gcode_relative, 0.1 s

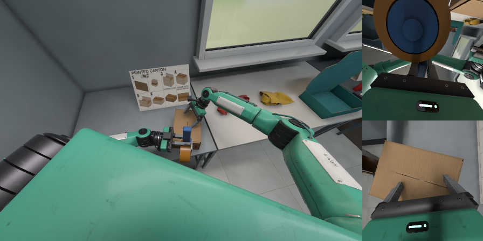R 545 135 930, -35 40 -85, 75 66 0, 110. L 350 79 1042, 28 -96 0, 96 28 2, 22. Base. Camera 119 26 1565, 52 20 -83, 36 -93 0

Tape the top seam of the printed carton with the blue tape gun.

T1 G91 G1 X0.0 Y0.0 Z0.0 A0.0 B0.0 C0.0 S110.0
T2 G91 G1 X0.4 Y0.0 Z8.1 A0.0 B0.0 C0.0 S0.3
